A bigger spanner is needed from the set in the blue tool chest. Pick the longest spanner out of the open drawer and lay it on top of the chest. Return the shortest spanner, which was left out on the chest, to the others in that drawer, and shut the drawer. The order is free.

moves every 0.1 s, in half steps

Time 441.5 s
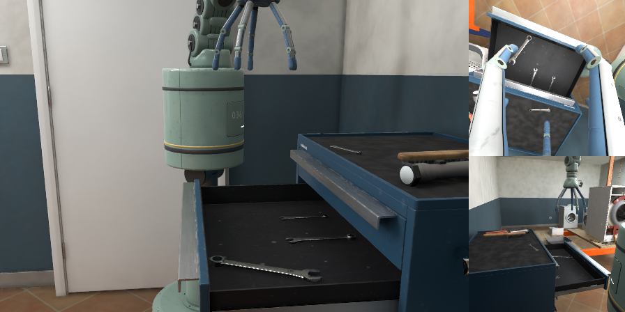C511 R513495493500600500547500588182t500400692i595469692m559581692r441581692l405469692e497395538

hold
Ri504499499l496499499
Ri515495493l485495493
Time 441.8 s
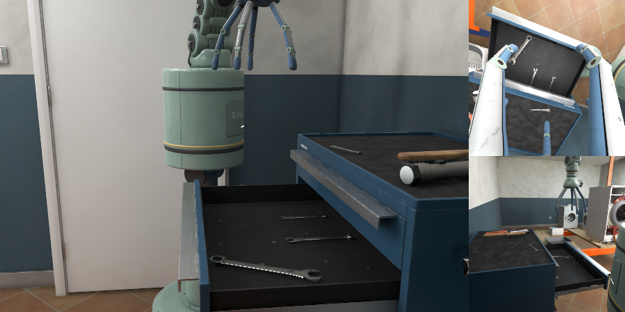C511 R513495493500600500547500588182t500400692i598468691m559581692r441581692l402468691e497395538

Ri527491486l473491486
Ri530490483l470490483
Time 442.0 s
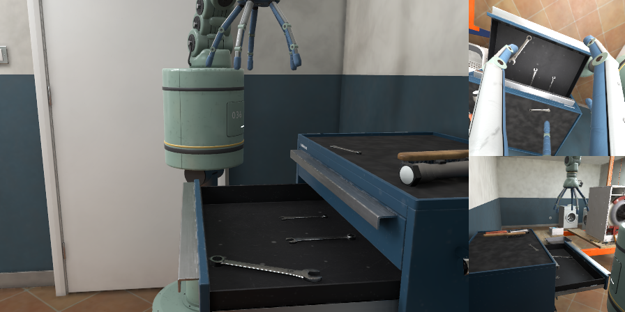C511 R513495493500600500547500588182t500400691i617462681m559581692r441581692l383462681e497395538

Ri526492483l474492483
Ri516495488l484495488
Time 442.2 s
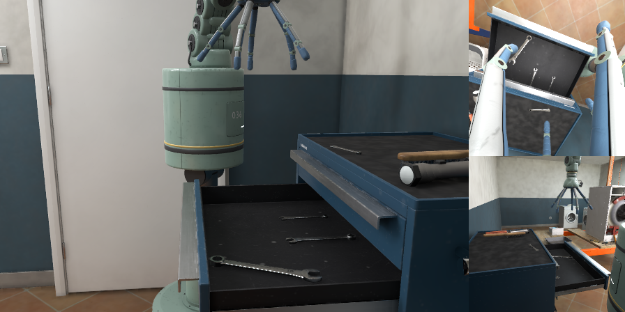C511 R513495493500600500547500588182t500400691i633457670m559581692r441581692l367457670e497395538

hold
Ri503499497l497499497
hold
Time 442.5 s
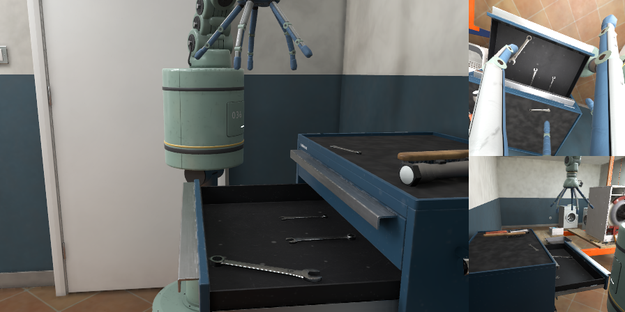C511 R513495493500600500547500588182t500400692i637456667m559581692r441581692l363456667e497395538

R499512491497500502500t500505500m497496500r503496500
R500530477492498502500
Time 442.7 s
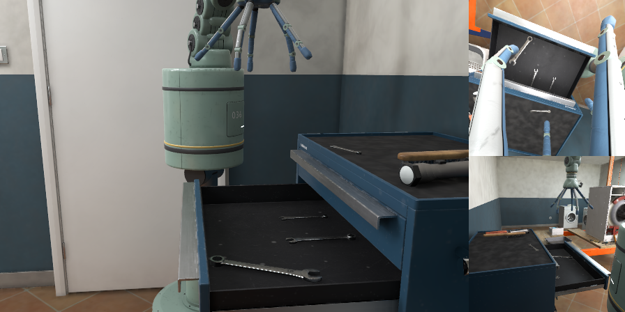C511 R513496492499600499547502588181t500403692i636456668m557578692r443578692l364456668e498396538

R501554455484496505500t500505500m497496500r503496500
R500574434478494506500t500503500m498497500r502497500
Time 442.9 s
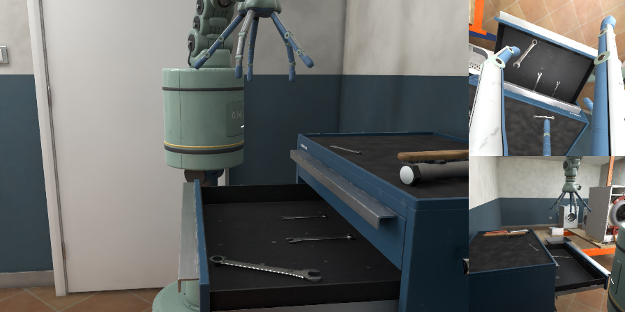C511 R513502486497600493545508589175t500406692i636456668m555576692r445576692l364456668e499399536

R498590424475494508500t500503500
R498598419470494509500t500499500m500499500r500499500
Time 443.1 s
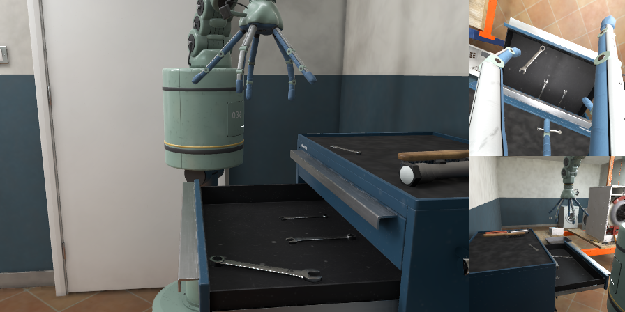C511 R512512477494599484543517589172t500408692i636456668m554574692r446574692l364456668e502405533

R498600419469492510500t500512503i500500499m493490503r507490503l500500499
R497602422469492510500t500501500i503499497m500499500r500499500l497499497
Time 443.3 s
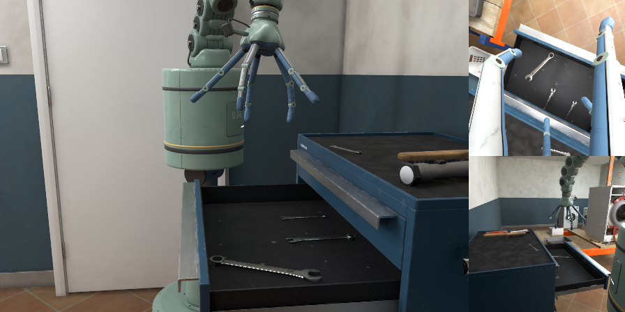C511 R512520471492597477541525588167t500410693i635456669m553572693r447572693l365456669e505413529

R498600417469492510500t500510502i502499498m495493502r505493502l498499498
R498600417469494510500t500495498i505498495m503505498r497505498l495498495
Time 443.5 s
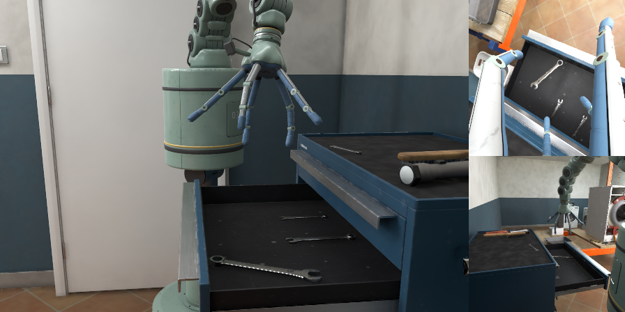C511 R511533459488593465536537585158t500415694i634456669m550569693r450569694l366456669e509422525

R498598417469494510500i505498495l495498495
R498602417470492512500
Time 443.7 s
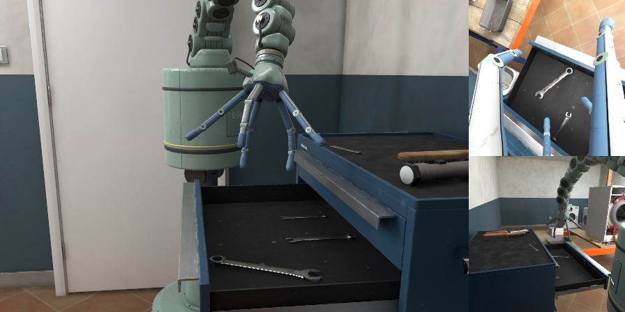C511 R511542449485588455533547582168t500410692i635456669m553573692r447573692l365456669e512433522

R500604420470492512500
R502604423471492511500t500499500
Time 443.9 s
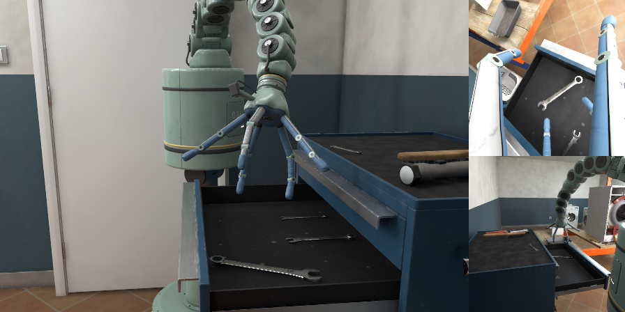C511 R510553441481583447528556578169t500409692i636456667m553573692r447573692l364456667e514447518

R506600426472492508500e486646481
R506598426472494508500
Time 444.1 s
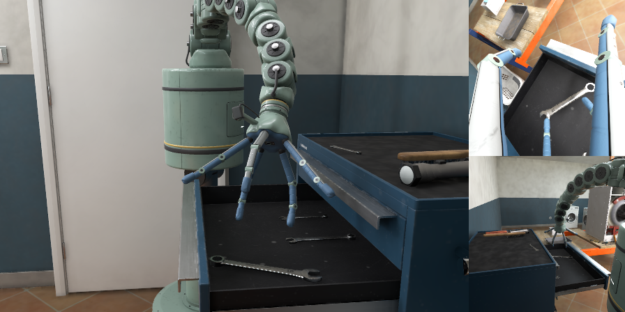C511 R510561435481579442525562575170t500409692i637456667m553574692r447573692l363456667e513462516

R502590438476496507500e502638492
R502574457482496504500e506614499
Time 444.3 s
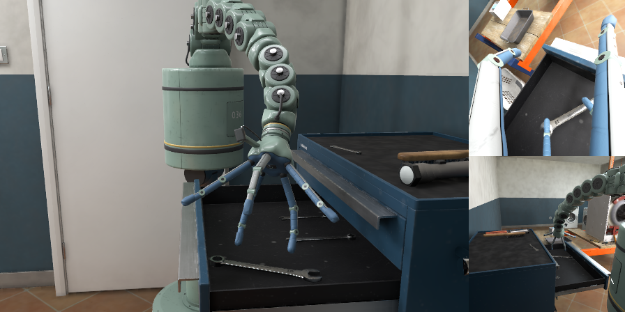C511 R511572427479573435522569569170t500408692i637456667m553574692r447574692l363456667e513476514

R500550477488496503500e502574503
R497524488492498502500e494540506
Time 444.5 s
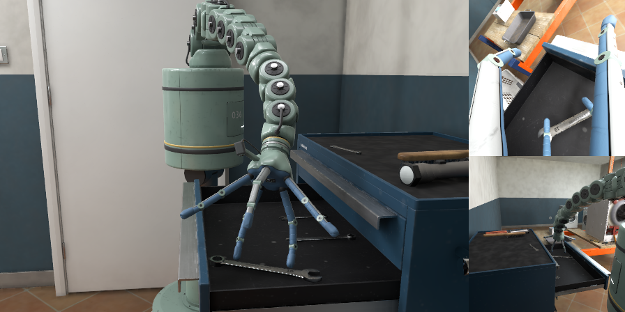C511 R510576425479571433521571568170t500409692i637456667m553574692r447574692l363456667e513485515

Re498512504
hold
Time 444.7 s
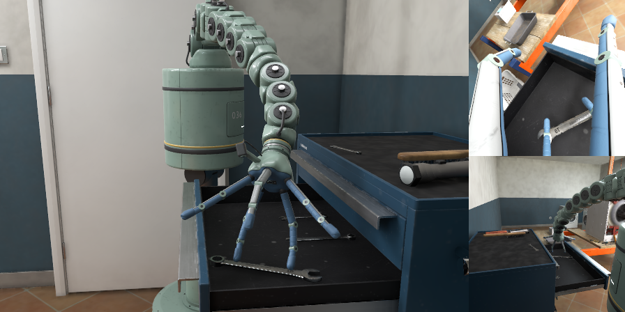C511 R510576425479570432520572567170t500409692i637456667m553574692r447574692l363456667e513486515

R499500498499500498500
hold
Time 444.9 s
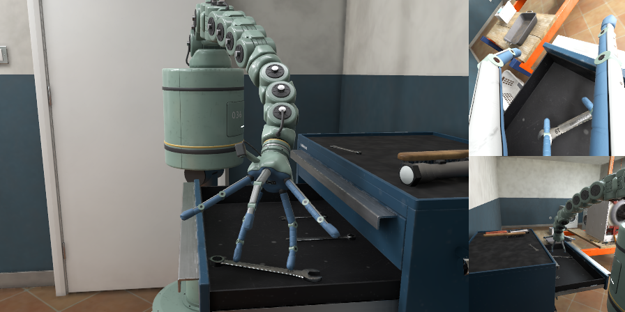C511 R510576424479570431521572566170t500409692i637456667m553574692r447574692l363456667e513486515

hold
R501506502495500503500
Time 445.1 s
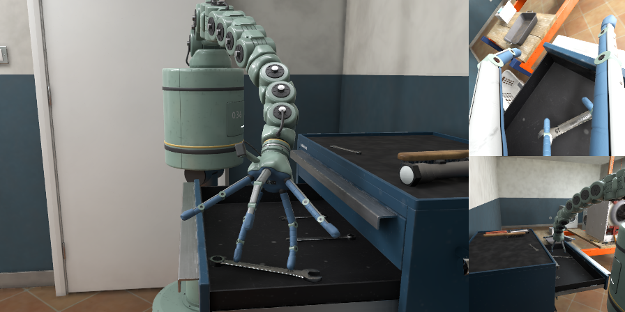C511 R510576424479569431521572566170t500409692i637456667m553574692r447574692l363456667e513486515

R505512504490500504500e509520511
R509518506490500504500e513526513
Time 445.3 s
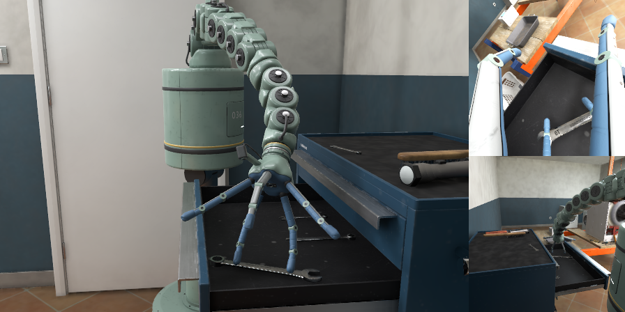C511 R511577425478566428519575563170t500408692i637456667m553574692r447574692l363456667e513488516

R509522506494500501500e513526511
R502524503496500500500
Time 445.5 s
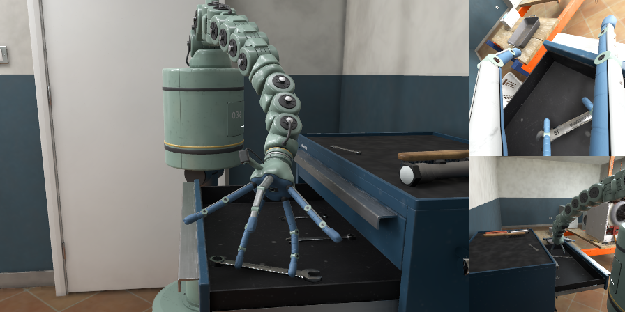C511 R511580425478565427519576562170t500408692i637456667m553574692r447574692l363456667e515491517

R502520503
R506510510500498500500
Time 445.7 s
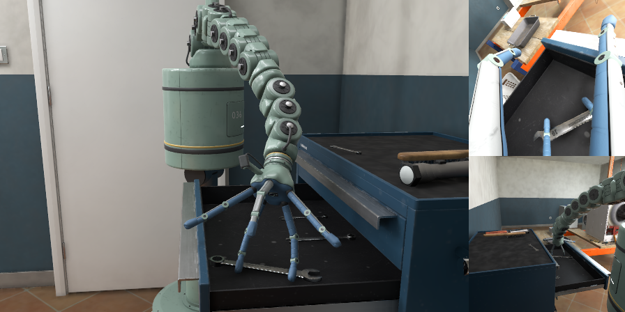C511 R512582426478564427519577562170t500409692i637456667m553574692r447574692l363456667e515494518

R508502521504498500500
R510500536506498499500
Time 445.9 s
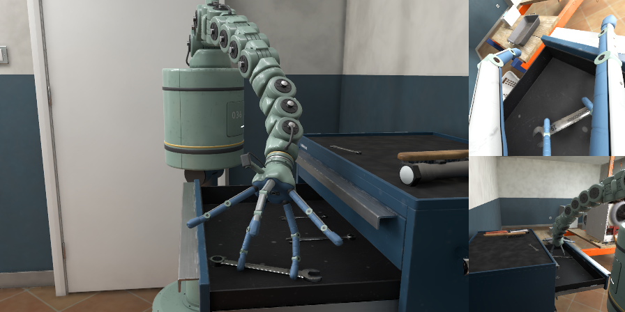C511 R513582427478565427518576562170t500409692i637456667m553574692r447574692l363456667e515492518

R513502553508496498500
R521504565511494498500
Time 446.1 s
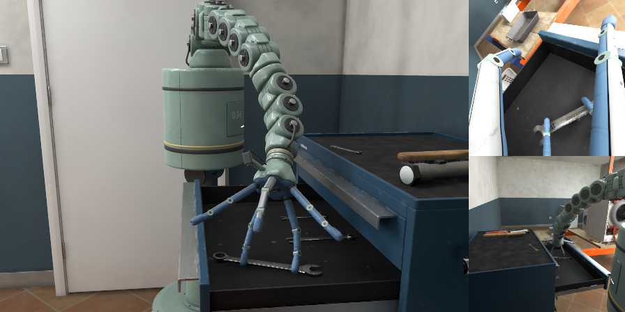C511 R515582434481567429518574565168t500409692i637456667m553573692r447573692l363456667e515489519

R521504569512494497500
R519506566512496497500
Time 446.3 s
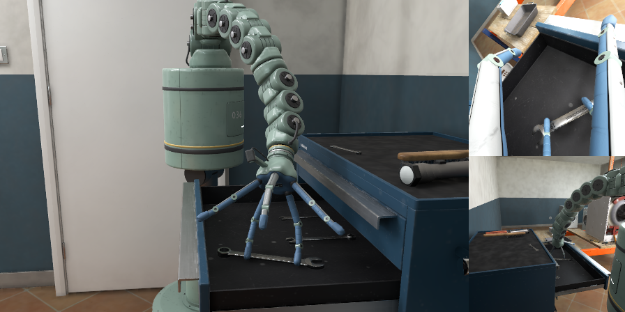C511 R517582442483570431517571568168t500409692i637456667m552572692r447573692l363456667e516484521

R516506561512496497500
R515504547
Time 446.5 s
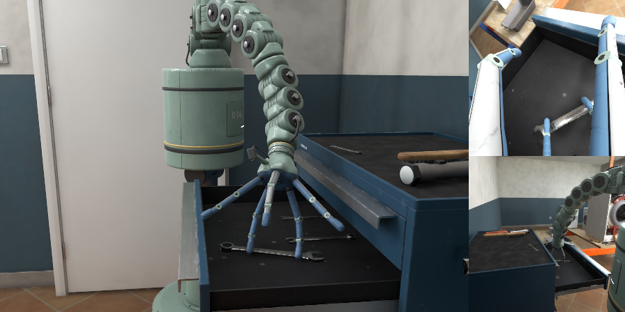C511 R519583448485573433517568571169t500409692i637456667m553572692r447573692l363456667e517481523

R510502531506498499500m502502499
R502494515
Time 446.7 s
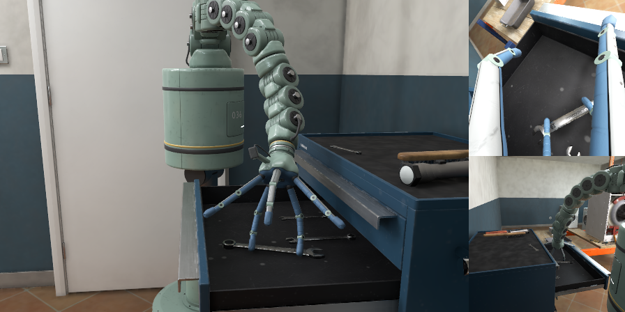C511 R520583450485574434517567572169t500409692i637456667m553573692r447573692l363456667e518479524

R499484503m502502499
R499478494m500501500
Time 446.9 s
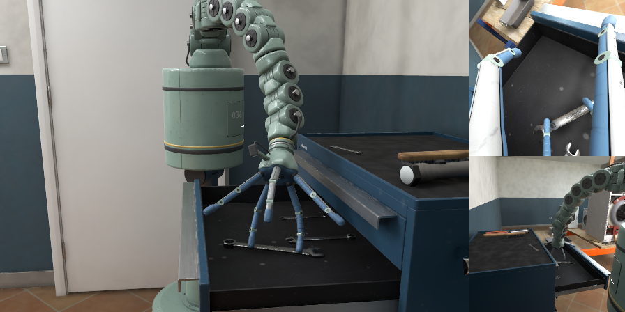C511 R520581450485574435517567572171t500408692i637456667m554575691r447573692l363456667e519477524

R499478494500502500500t500503500i502499498m498497500r501498500l498499498
R501482497502510492500t500509500m494492501r505494500
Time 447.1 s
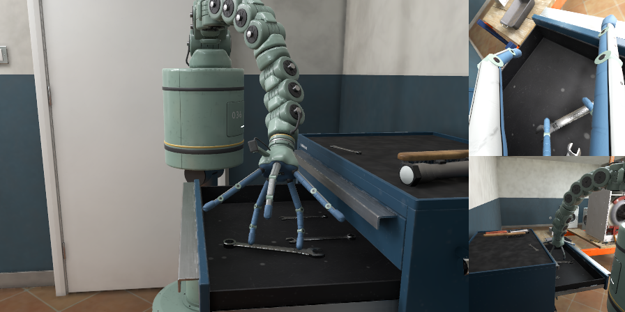C511 R520579450485574435517567572169t500409692i637456667m554574691r447573692l363456667e519475524

R503488501502520485500t500512500m492490500r507491500
R508490505503532475500t500509500m493490500r507491500
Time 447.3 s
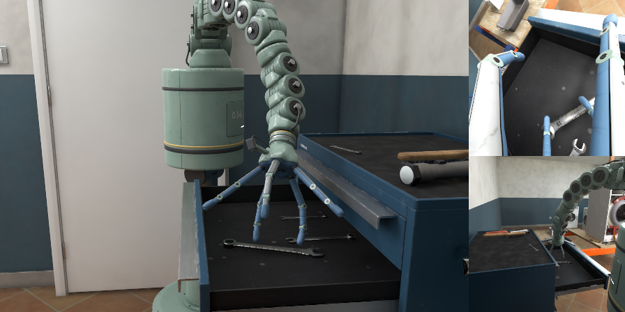C511 R520578450485576437529564571149t500419692i638455666m547565691r452566692l362455666e520473524

R511492507505542466500t500505500m493491500r507491500
R510494508506546464500t500504500m493490500r507491500
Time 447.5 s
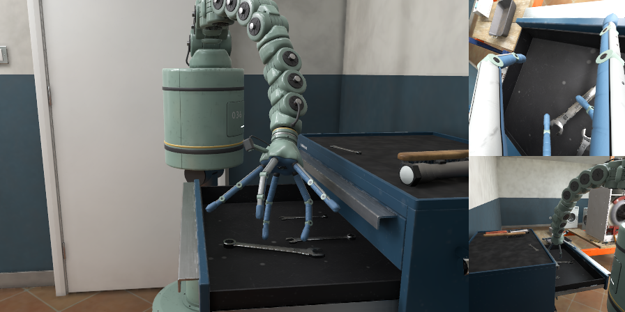C511 R521577451485579441548558566138t500422692i638455666m543559691r457560692l362455666e521471523

R507502507504548465500t500505500m493490500r507491500
R502508511504550465500t500507500m493490500r507491500
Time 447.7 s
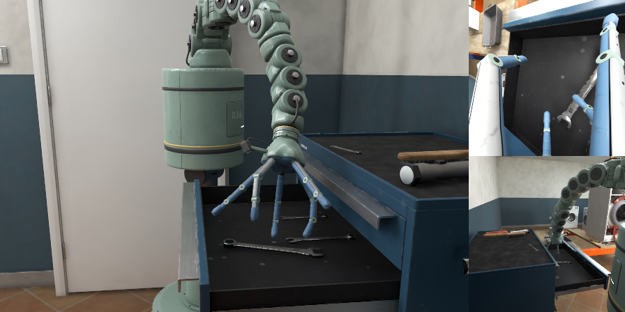C511 R522578452485582445566550556125t500426692i638455666m538553691r461554692l362455666e522469522

R499510510504552465500t500509500m493490500r507491500
R499510510504552465500t500509500m493490500r507491500
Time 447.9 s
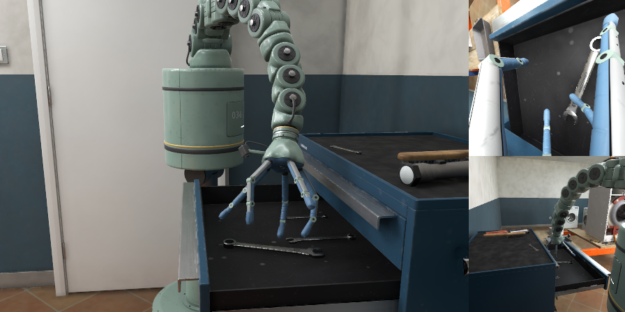C511 R522579454486585449581539543111t500432692i638455666m534546691r465548692l362455666e521469521

R500512512504552465500t500509500m493490500r507490500
R503512512505554466500t500509500m493490500r507490500
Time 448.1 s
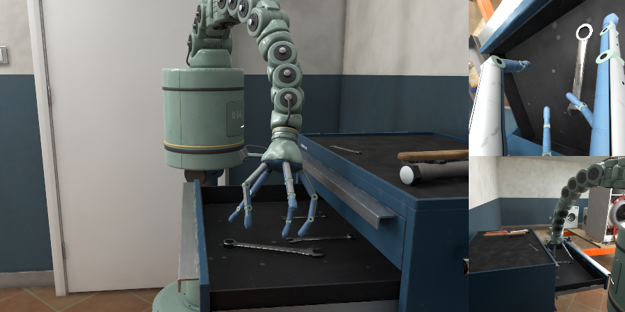C511 R522581455487587452592528526096t500438692i638455666m529540691r470542692l362455666e521468520

R505512511506554468500t500509500m493490500r507490500
R507510512506556471500t500509500m493490500r507490500
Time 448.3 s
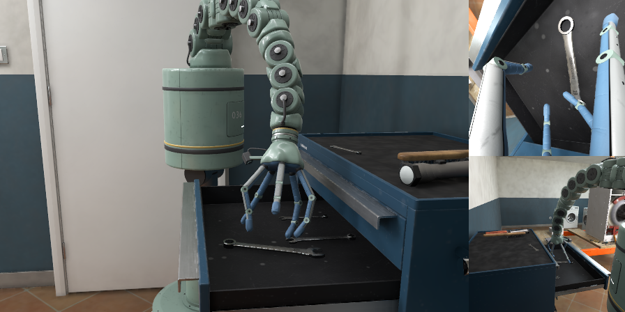C511 R522582457488590457598516507082t500444692i638455666m525534691r474535692l362455666e521468519

R505508511506556471500t500511500m493490500r507490500
R506508510507556473500t500512500m493490500r507490500
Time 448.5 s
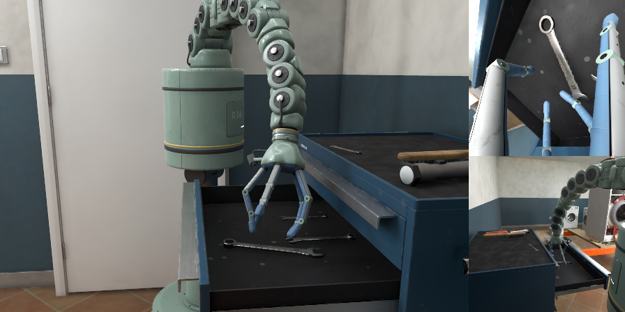C511 R523583458489591461599506487067t500451692i638455666m520528691r479529692l362455666e521468518

R505510511507556473500t500512500m493490500r507490500
R506512513506558475500t500512500m493491500r507490500
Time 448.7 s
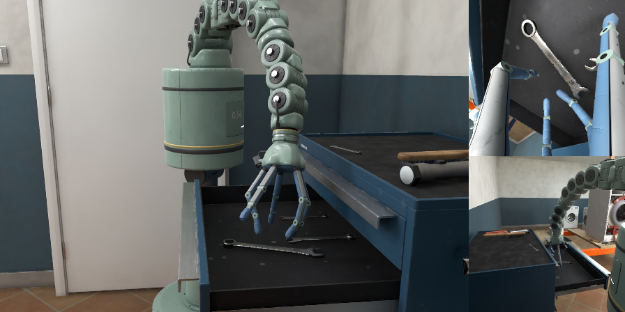C511 R524584459491593465594497466051t500459692i638455666m516521691r483523692l362455666e520469517

R506512513507558477500t500513500m497496500r503495500
R506510510508558479500t500513500m498497500r503496500
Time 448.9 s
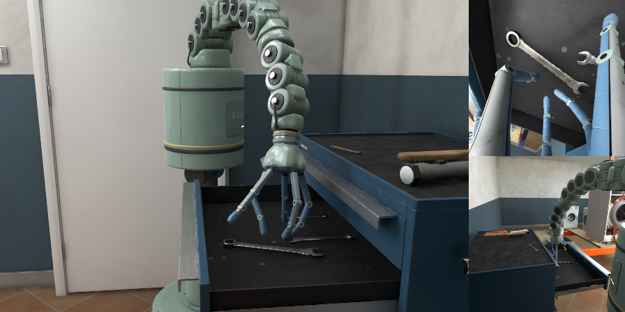C511 R524585461491595468587492452041t500466692i638455666m513518691r486519692l362455666e520470517

R504510510508560479500t500513500
R503510512509560480500t500505498i499500500m496494498r504494498l501500500
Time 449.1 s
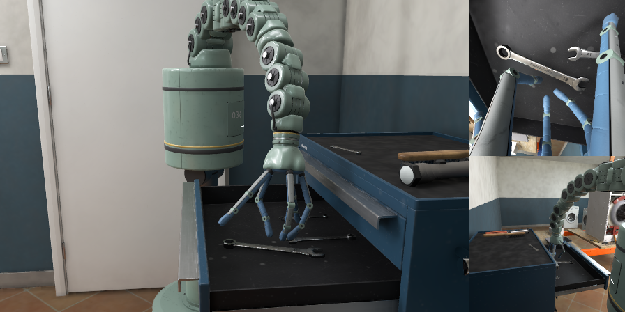C511 R525587463493596474569487429032t500477692i638455666m513517691r487517692l362455666e520471516

R504508510507560481500t500517493i497501503m489485494r511485494l503501503
R501508509508560483500t500504499i501500499m499498499r502497499l499500499
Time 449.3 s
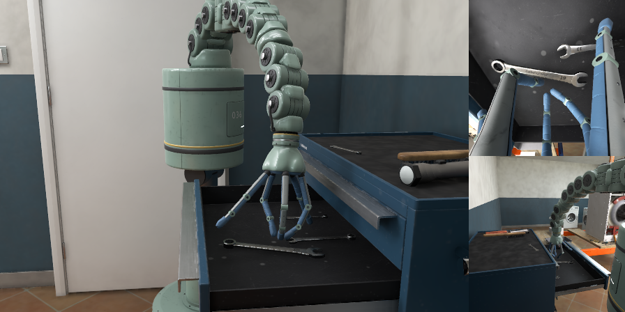C511 R525587464494598479551485416011t500485687i633457670m506508688r494509688l367457670e520472516

R496510509509560485500t500514496i501500499m496494497r505493497l499500499
R491510508511560487500t500493504i505498495m506509503r494509503l495498495
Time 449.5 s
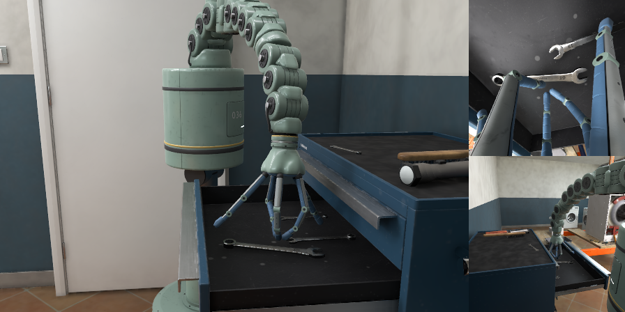C511 R525588465495599484531486406009t500489687i633457671m506509688r494508688l367457671e519474515

R490506506509560488500m505507503e485516491
R491504508510558489500i505498495l495498495
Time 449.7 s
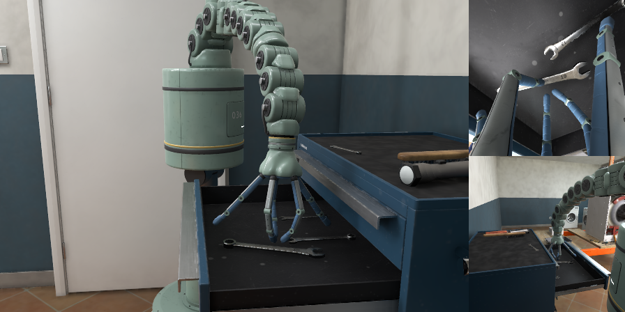C511 R524589466496599488509488401026t500480691i635456668m511516691r489516691l365456668e518476514

R493498504510556489500i504499496l496499496
R498496504509546492500i504499496l496499496
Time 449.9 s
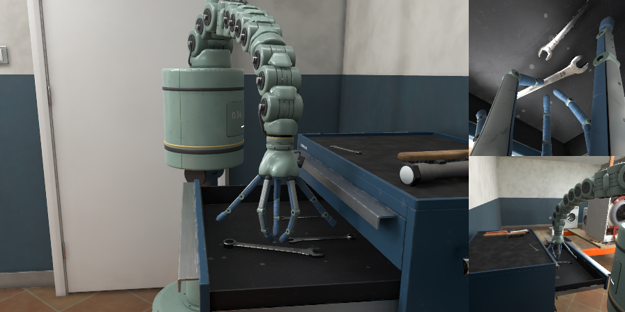C511 R523589467498600492489492401029t500479691i635456669m512517691r488517691l365456669e516478514

R499498503507532496500
R500498500503516498500
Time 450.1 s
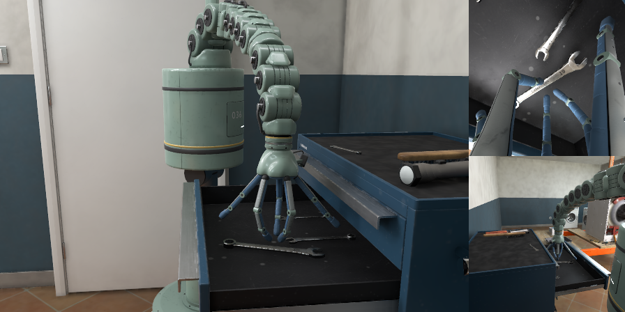C511 R523589467499600494479494402029t500479691i635456668m512517691r488517691l365456668e516479513

R501500502502506499500
R500498500
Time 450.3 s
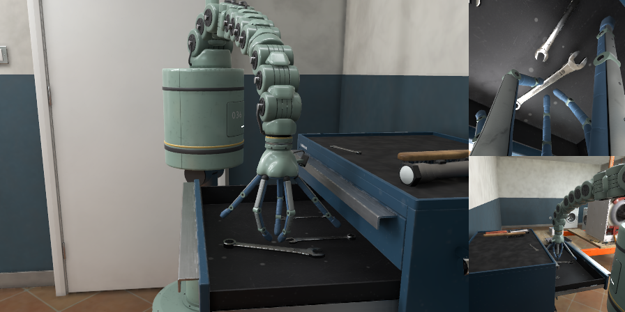C511 R523589467499600495477495403029t500479691i635456668m512517691r488517691l365456668e516479513

hold
hold
R492516498500498500500
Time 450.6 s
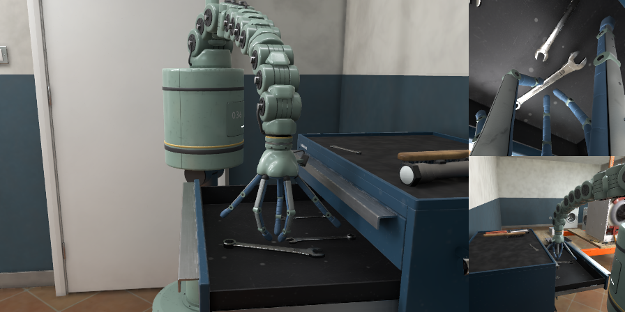C511 R523588467499600495477494403029t500479691i635456668m512517691r488517691l365456668e516479513

R485532498500496500500
R486536497e480530494
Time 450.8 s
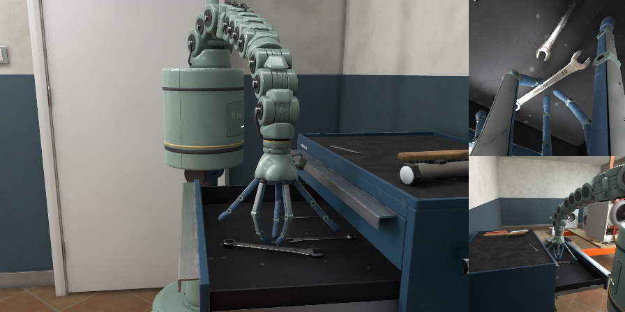C511 R522592467499600495479495402029t500479691i635456668m512517691r488517691l365456668e514483513

R495528499
R498516501
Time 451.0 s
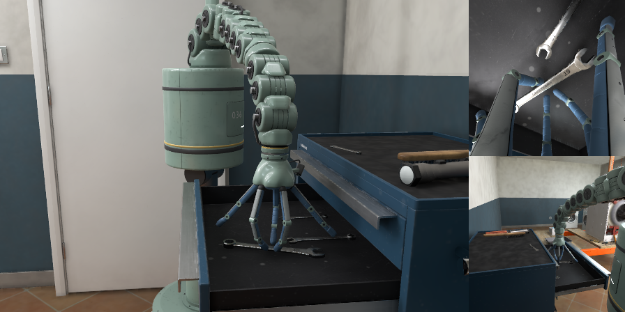C511 R521595467499600495479495402029t500479691i635456668m512517691r488517691l365456668e513485512

hold
R500500500
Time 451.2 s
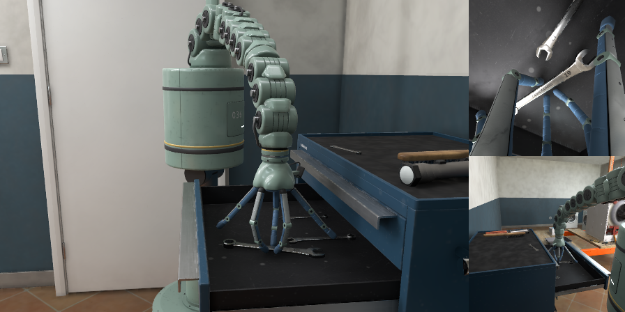C511 R521595467499600495479495402029t500479691i635456668m512517691r488517691l365456668e513486513

Rt500503500i503499497m499498500r501499500l497499497
Rt500505500m497496500r502497500
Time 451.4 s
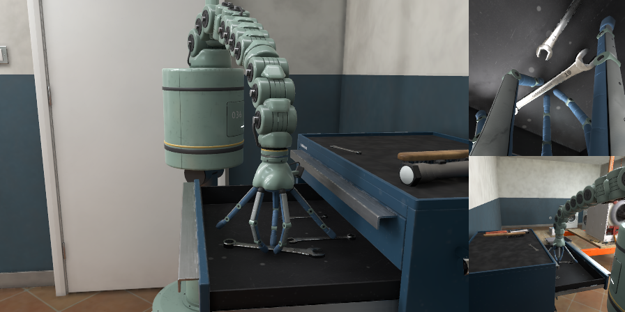C511 R521595467499600495479495402028t500480691i635456668m512517691r488517691l365456668e513486513

R500500500t500505500
Rt500499500m497496500r502497500
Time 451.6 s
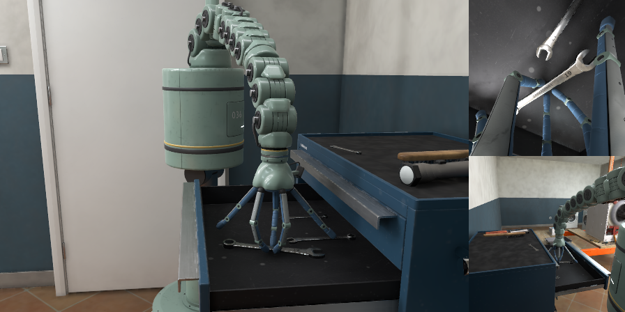C511 R521595467499600495479495402022t500483692i635456668m510514691r490514691l365456668e513486513

Rt500498500m497496500r502497500
Rm500501500r502497501
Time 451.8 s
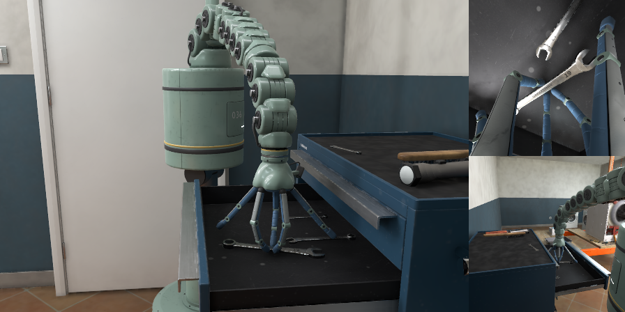C511 R521595467499600495479494402020t500481692i635456668m509512692r491513691l365456668e513486513

Rr502497501
Rr503496500
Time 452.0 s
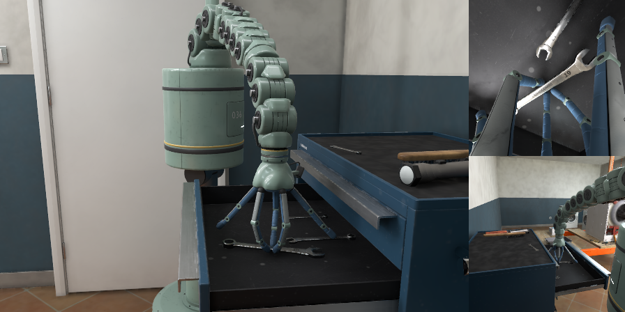C511 R521595467499600495479494402020t500481692i635456668m509513692r492511692l365456668e513486513

Rt500502499m499498499r501498499
Rt500519493i500500499m490486494r509488493l499500499
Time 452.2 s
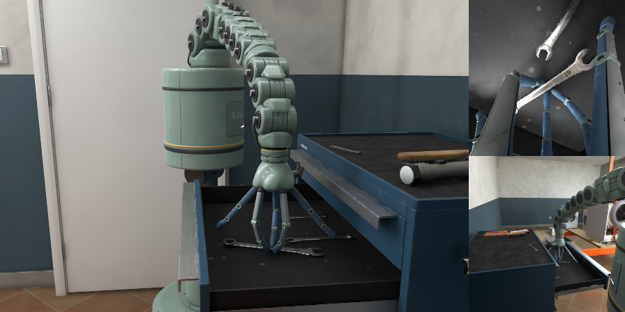C511 R521595467499600495479494402020t500481692i635456668m510513691r493510692l365456668e513486513

Rt500535483i497501503m482475486r517477485l503501503
Rt500539479i493502506m481474484r520472482l507502506
